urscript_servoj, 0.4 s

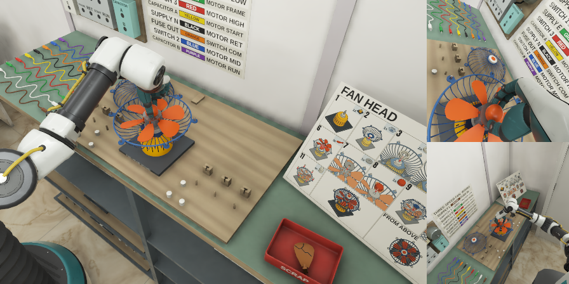R joints 20 51 89 70 -78 -31, 489 -460 166, 0 0 -100, 85 52 0, 27, tips 15 26 124, 24 67 125, 7 68 125, -10 42 56, -22 42 51. Torso joints 450. Base. Camera -35 -890 731, 62 29 -72, 44 -90 1
servoj([0.3519, 0.8928, 1.5608, 1.2178, -1.3576, -0.5358])
rq_move(184)
set_thumb([0.015, 0.026, 0.124])
set_index([0.024, 0.067, 0.125])
set_middle([0.007, 0.068, 0.125])
set_ring([-0.010, 0.042, 0.056])
set_little([-0.022, 0.042, 0.051])
set_torso([0.450])
set_base([0.000, 0.000, 0.0000])

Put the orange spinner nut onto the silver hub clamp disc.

servoj([0.2054, 0.8233, 1.7782, 0.7004, -1.2895, 0.2622])
rq_move(223)
set_thumb([0.017, 0.042, 0.120])
set_index([0.023, 0.060, 0.124])
set_middle([0.006, 0.060, 0.123])
set_little([-0.021, 0.042, 0.051])
set_base([0.000, 0.000, -0.0005])
